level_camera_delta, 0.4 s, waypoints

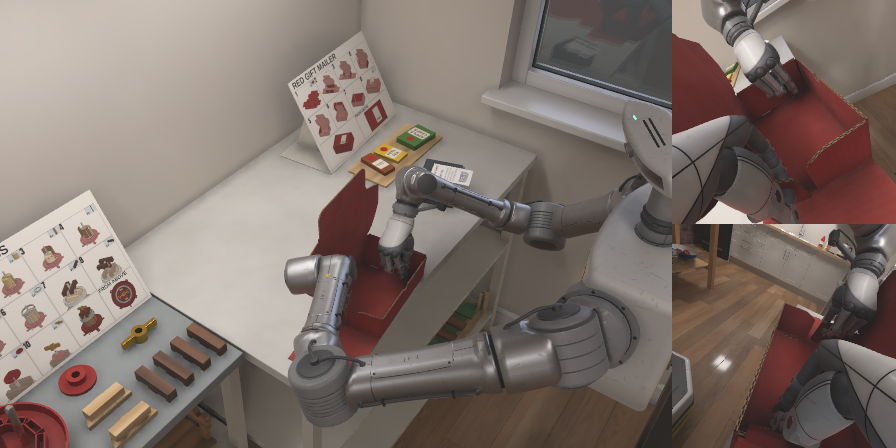R 178 1224 1270, 16 98 -12, -62 0 -78, 0, tips 17 42 134, 19 54 135, 7 47 75, -11 45 66. L 22 1217 1129, 7 100 -4, -42 -1 -91, 0, tips 18 -40 124, 20 -54 122, 7 -50 67, -11 -47 60. Base. Camera 1257, 1 64 77, 100 -1 0

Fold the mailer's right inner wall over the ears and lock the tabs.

R501498499526497507500t501502499i500500499m500500499r500500500 L498504499500499499501t505485493i502508496m500501501r500500500 B500500500
